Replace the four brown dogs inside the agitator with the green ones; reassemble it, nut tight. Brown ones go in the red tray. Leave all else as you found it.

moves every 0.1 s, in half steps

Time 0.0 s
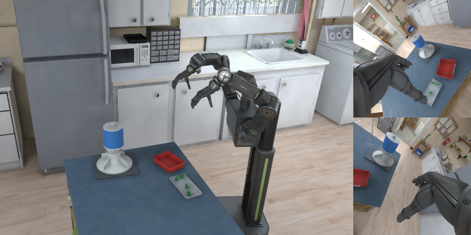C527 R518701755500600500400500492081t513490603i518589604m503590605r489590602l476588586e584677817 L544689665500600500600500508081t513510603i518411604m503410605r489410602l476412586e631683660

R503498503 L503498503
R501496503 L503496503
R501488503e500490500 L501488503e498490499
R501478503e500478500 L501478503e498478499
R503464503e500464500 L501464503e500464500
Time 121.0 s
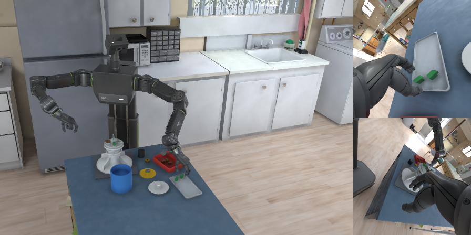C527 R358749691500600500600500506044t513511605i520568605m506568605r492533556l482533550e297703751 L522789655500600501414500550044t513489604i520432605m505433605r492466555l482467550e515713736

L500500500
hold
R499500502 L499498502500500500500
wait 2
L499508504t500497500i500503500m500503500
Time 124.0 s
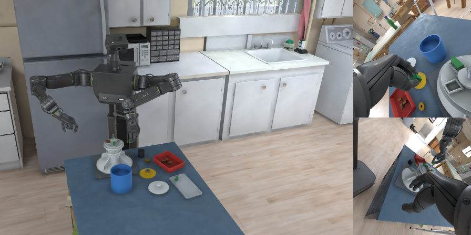C527 R358749691500600500600500506044t513511605i520568605m506568605r492533556l482533550e297703751 L446750677500600500460500592007t512471604i520452605m505452605r491465548l482466543e502681731

L382488540500530500500r500499499l500499499e422466469
L420518527502520501500
L457530518
L482526509
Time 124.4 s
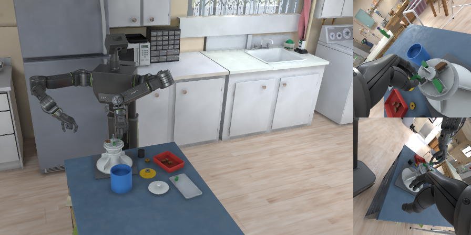C527 R358749691500600500600500506044t513511605i520568605m506568605r492533556l482533550e297703751 L431750682500600500472500596007t512471604i520452605m505452605r491465547l482465542e492677726

hold
hold
hold
hold
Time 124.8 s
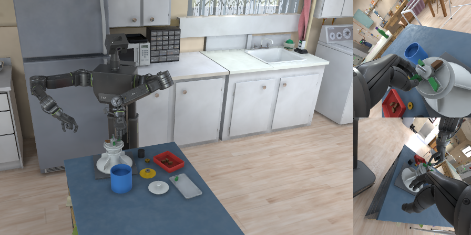C527 R358749691500600500600500506044t513511605i520568605m506568605r492533556l482533550e297703751 L430752682500600500473500596007t512471604i520452605m505452605r492465547l482465542e491678726

hold
L503502499499500502500
L505506497
L505510497
L504512499499500502500
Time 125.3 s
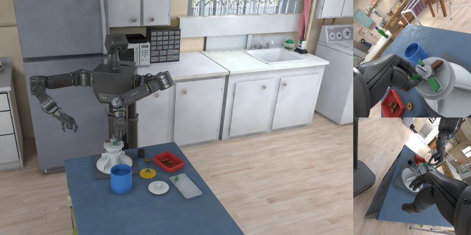C527 R358749691500600500600500506044t513511605i520568605m506568605r492533556l482533550e297703751 L431753682499600500473500596007t512471604i520452605m505452605r492465547l482465542e492679726

L502514501
L501514503
hold
hold
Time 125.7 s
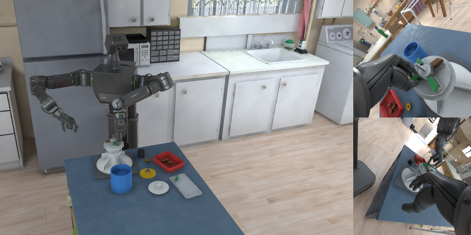C527 R358749691500600500600500506044t513511605i520568605m506568605r492533556l482533550e297703751 L431755682499600500473500596007t512471604i520452605m505452605r492465547l482465542e492680725

hold
hold
Lt501492498i499504499m500504499
L502498501t500501500i500501500m500501500
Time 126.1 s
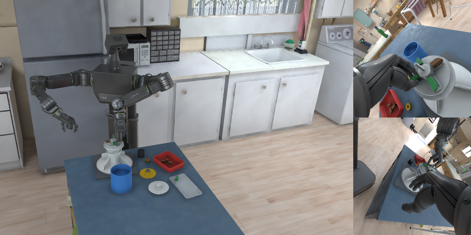C527 R358749691500600500600500506044t513511605i520568605m506568605r492533556l482533550e297703751 L431755682499600500473500596007t512472604i520452605m505452605r492465547l482465542e492680725

Li500499500m500499500
Lt500501500i500498500m500498500
Lt500501500i500497500m500497500
L499496502t500502500i500497500m500497500
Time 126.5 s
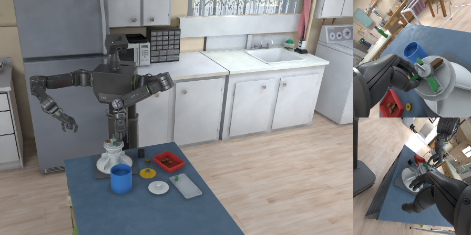C527 R358749691500600500600500506044t513511605i520568605m506568605r492533556l482533550e297703751 L431755682499600500473500596012t512474604i520450605m505450605r492465547l482465542e492680725

L499484502t500508500i500491500m500491500r500500502l500501503
L497470503t500514500i500486500m500486500r500501503
L478460497502500492500t500513500i500486500m500486500r500502507l501502505e465468499
L456458492505500483500r500501505l500501502e418448493
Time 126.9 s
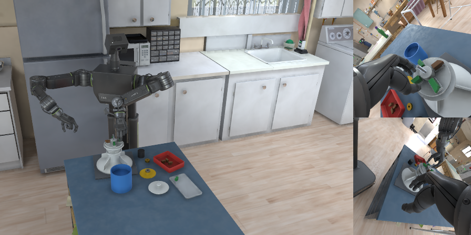C527 R358749691500600500600500506044t513511605i520568605m506568605r492533556l482533550e297703751 L431753682499600500473500596032t512483604i520439605m505439605r492465549l481466545e492678726

L430470484507500471500l501502503e364436484
L414486481508500467500t501501500r500500502e335444485
L421504483507500471500i500499500r500500502l501500503e351468486
L440516489505500478500l500500501
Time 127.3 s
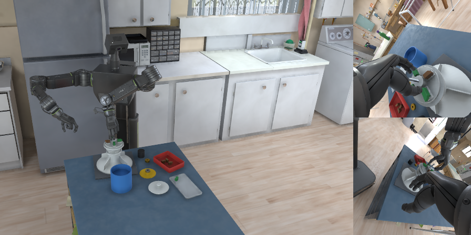C527 R358749691500600500600500506044t513511605i520568605m506568605r492533556l482533550e297703751 L420749679514599505473499596044t513489604i520433605m505433605r492466555l482468549e471670723

L468514496l500500501
L487510500500500494500l500500501
hold
hold
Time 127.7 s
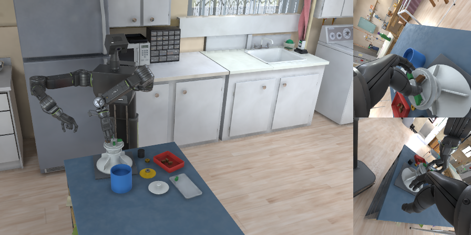C527 R358749691500600500600500506044t513511605i520568605m506568605r492533556l482533550e297703751 L416751678520598506473500596044t513489604i520432605m505433605r492466555l482468550e463670722

hold
hold
L501508503500502500500t500494500i500506500m500506500
L501518503t500489500i500511500m500511500
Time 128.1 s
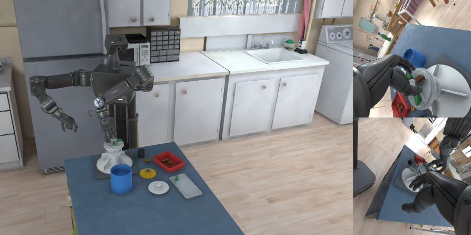C527 R358749691500600500600500506044t513511605i520568605m506568605r492533556l482533550e297703751 L415751678520598506473500596042t513488604i520433605m505434605r492466555l482467550e463670722

L501524503t500488500i500512500m500512500
L501522503500502500500t500489500i500513500m500512500
Lt500491500i500507500m500506500
Lt500492501i500506500m500506500
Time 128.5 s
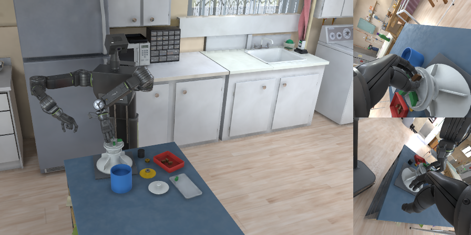C527 R358749691500600500600500506044t513511605i520568605m506568605r492533556l482533550e297703751 L415755678520598505474500597014t513474604i520448606m505448606r492466555l482467550e462672721

Lt500498500i500504499m500504499
L501496503i500502500m500501500
L501482503t500494497i499504498m500503498r500500499l500500499
L503460503t501486495i498507497m500506497r500500497l501500498
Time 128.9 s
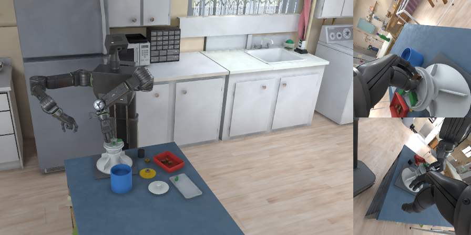C527 R358749691500600500600500506044t513511605i520568605m506568605r492533556l482533550e297703751 L415754678520598505474500597010t513472604i520450606m505450605r492466555l482467550e462672721

L508422502t502483493i498509496m499508496e512452529
L520394502501498503500t502484494l501500498e520432544
L556398501502494507500i499508497r500500498l501500498e554436549
L597428504505488512500r500500498e595458545
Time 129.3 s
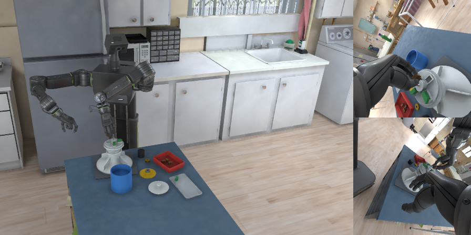C527 R358749691500600500600500506044t513511605i520568605m506568605r492533556l482533550e297703751 L418742678519598506473499596007t513470604i520451605m505451605r492466552l483467547e466664727

L631484504503484516500r500500498l500500498e627498530
L648534503505482518500e637530519
L652572503505480518500r500500498l500500498e634550515
L650588504503480518500e636574516
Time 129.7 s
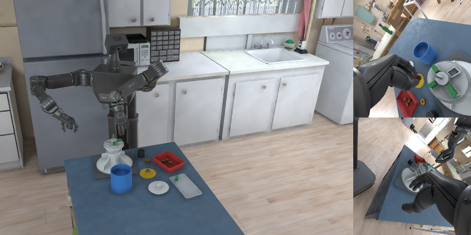C527 R358749691500600500600500506044t513511605i520568605m506568605r492533556l482533550e297703751 L438742678510599509466495594007t513470604i520451605m505451605r492466550l482467545e485665731

L647596505501478517500e640596522
L647596507499478516500r500499498l500499499e641614531
L647598507498476514500e634624541
L647600507496472513500e624634552
